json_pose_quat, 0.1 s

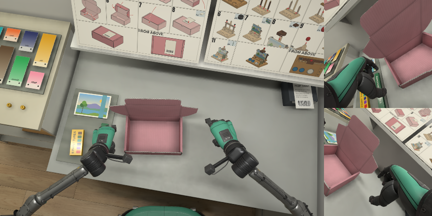R 519 -160 994, 25 10 -96, 89 36 27, 41, tips 15 8 124, 15 85 125, 6 44 74, -10 40 66, -21 39 60. L 487 204 945, 3 -5 -100, -100 -1 -3, 41, tips 15 -8 124, 15 -85 126, 6 -44 74, -10 -40 66, -21 -39 59. Base. Camera 286 15 2018, 30 1 -95, 3 -100 0
{"right": {"position": [0.519, -0.160, 0.994], "rotation": [0.077, 0.554, 0.822, 0.111], "gripper": 0.041, "thumb": [0.015, 0.008, 0.124], "index": [0.015, 0.085, 0.125], "middle": [0.006, 0.044, 0.074], "ring": [-0.010, 0.040, 0.066], "little": [-0.021, 0.039, 0.060]}, "left": {"position": [0.487, 0.204, 0.945], "rotation": [0.008, 0.711, -0.703, 0.027], "gripper": 0.041, "thumb": [0.015, -0.008, 0.124], "index": [0.015, -0.085, 0.126], "middle": [0.006, -0.044, 0.074], "ring": [-0.010, -0.040, 0.066], "little": [-0.021, -0.039, 0.059]}, "base": [0.000, 0.000, 0.000]}

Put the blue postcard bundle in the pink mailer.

{"right": {"position": [0.519, -0.160, 0.993], "rotation": [0.076, 0.554, 0.822, 0.111], "index": [0.015, 0.086, 0.125]}, "left": {"gripper": 0.045, "thumb": [0.015, -0.005, 0.124], "index": [0.015, -0.090, 0.125], "middle": [0.006, -0.044, 0.075]}}
